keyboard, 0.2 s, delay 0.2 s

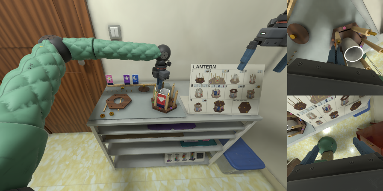R 430 126 348, 0 100 0, 99 0 -16, 110. L 103 328 553, 1 100 1, 53 0 -85, 3. Base. Camera 446, 0 59 81, 100 0 0

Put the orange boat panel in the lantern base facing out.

L> z15
